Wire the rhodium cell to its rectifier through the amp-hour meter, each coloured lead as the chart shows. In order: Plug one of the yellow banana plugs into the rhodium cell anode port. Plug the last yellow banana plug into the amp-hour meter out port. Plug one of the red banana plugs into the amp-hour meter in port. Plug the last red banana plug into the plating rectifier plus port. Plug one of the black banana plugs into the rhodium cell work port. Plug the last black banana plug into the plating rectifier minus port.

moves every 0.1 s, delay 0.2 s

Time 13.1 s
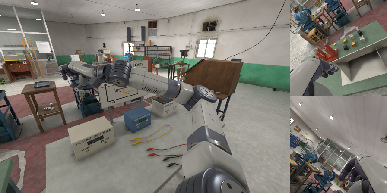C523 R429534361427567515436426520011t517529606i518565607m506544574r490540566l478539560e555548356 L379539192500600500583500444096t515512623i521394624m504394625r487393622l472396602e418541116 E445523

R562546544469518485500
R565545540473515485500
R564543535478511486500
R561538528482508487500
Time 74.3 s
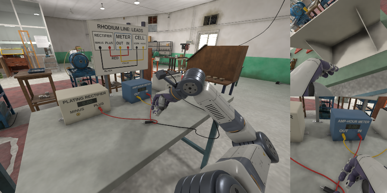C523 R509567363454588492484501599011t517529606i518565608m507544574r490540566l479539559e595580326 L379539192500600500583500444096t515512623i521394624m504394625r487393622l472396602e418541115 E445523

R500505500e500506499 L500505500e500506500
R500513500e501513499 L500513500e500513500
R500519500e500520500 L500519500e500519500
R500518500e500520501 L500518500e500518500
R500512500e500514501 L500512500e500512500
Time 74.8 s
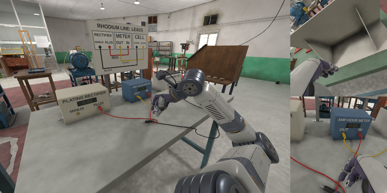C522 R509567363454588492484501599011t517529606i518565608m507544574r490540566l479539559e595581326 L379539192500600500583500444096t515512623i521394624m504394625r487393622l472396602e418542115 E445523

hold
hold
hold
L500500500
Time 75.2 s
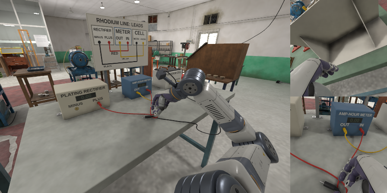C523 R509567363454588492484501599011t517529606i518565608m507544574r490540566l479539559e595580326 L379539192500600500583500444096t515512623i521394624m504394625r487393622l472396602e418541115 E445523

hold
R499501500
R496506500501502501500
R492513501501505501500
R490518502500506500500
R491520502500505500500
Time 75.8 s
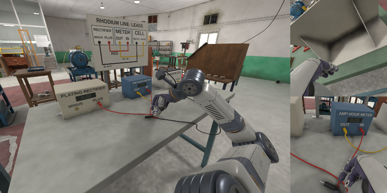C523 R509568363454588493485500599011t517529606i518565608m507544574r490540566l479539559e595581326 L379539192500600500583500444096t515512623i521394624m504394625r487393622l472396602e418542115 E445523

R494518502
R497514502
R499508501500501500500
hold
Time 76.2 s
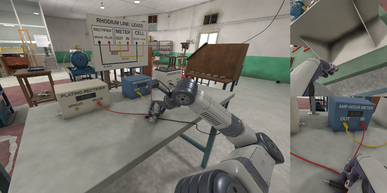C523 R505575364453588496491500600011t517529606i518565608m507544574r490540566l479539559e597581324 L379539192500600500583500444096t515512623i521394624m504394625r487393622l472396602e418542115 E445523

hold
hold
Rt500505500i500495500
hold
